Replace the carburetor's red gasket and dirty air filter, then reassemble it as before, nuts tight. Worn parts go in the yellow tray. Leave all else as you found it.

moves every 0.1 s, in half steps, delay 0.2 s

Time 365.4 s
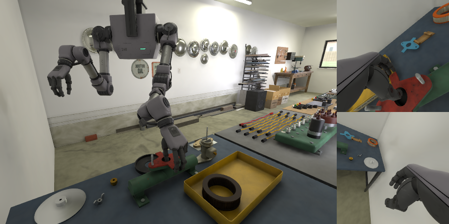C517 R371534449500600500490500401037t515521624i523572626m505572625r489540566l473538559e390541528 L503588379501600500444500583051t515486624i523420625m505421626r489460566l473462560e490525480

Lt500496500i500505500m500506500
Lt500501500i500505500m500501500
Lt500497500i500501500m500502499
Lt501490498i500503499m500505498r500499498l500500498
Lt501483497i500506498m500508497r500500497
Lt501482496i499508498m500509497r500500497l500500497
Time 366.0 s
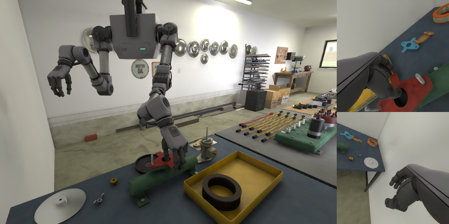C517 R371534449500600500490500401037t515521624i523572626m505572625r489540566l473538559e391541528 L503588379501600500444500583042t515483625i523426626m505426626r489460566l473462560e490525479

Lt501483497i499509499m500510498r500500497
Lr500500497l500500498
Lr500500497l500500498
Lm500510497r500500497l500500498
hold
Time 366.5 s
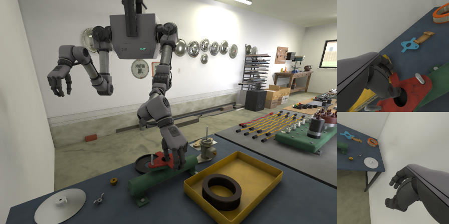C517 R371534449500600500490500401037t515521624i523572626m505572625r489540566l473538559e390541528 L503588379501600500444500583039t515481624i523427625m505427626r489460561l473462556e490525480

Lr500499498l500499498
L500496500
L500490500
L500488500r500499498l500499498
L500488500
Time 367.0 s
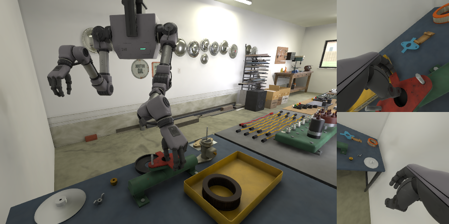C517 R371534449500600500490500401037t515521624i523572626m505572625r489540566l473538559e391541528 L503587379501600500444500583039t515481624i523427625m505427626r488459558l473461553e490525480

L498488500
L498488500
L500488500
L500490500
L500488500
